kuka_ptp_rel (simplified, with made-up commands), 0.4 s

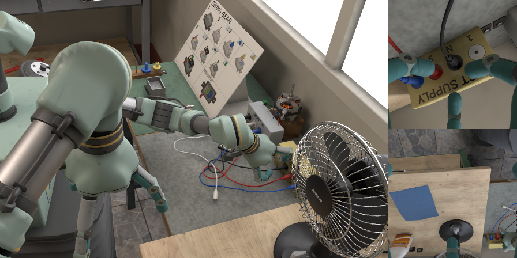R joints 167 54 -115 109 -97 149 106, 259 -302 396, -1 0 -100, 34 94 0, 142, tips 0 -82 147, 71 41 147, -71 41 147. L joints 64 10 -52 85 59 -126 15, 690 108 70, 65 22 -73, -31 95 2, 42, tips 0 24 133, 26 -15 133, -30 -14 133. Torso joints 302. Camera 314 -678 881, 13 75 -65, 99 -11 7

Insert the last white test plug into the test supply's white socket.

R: PTP_REL {A1 -0.07, A2 -0.05, A3 0.00, A4 -0.06, A5 0.00, A6 -0.04, A7 0.00}
L: PTP_REL {A1 2.31, A2 0.70, A3 1.34, A4 4.38, A5 19.98, A6 -14.13, A7 -8.12}
L: GRIP(32.8)
L: SET_index({index_x -2.3, index_y 1.3, index_z 0.0})
L: SET_middle({middle_x 4.5, middle_y 0.6, middle_z 0.0})
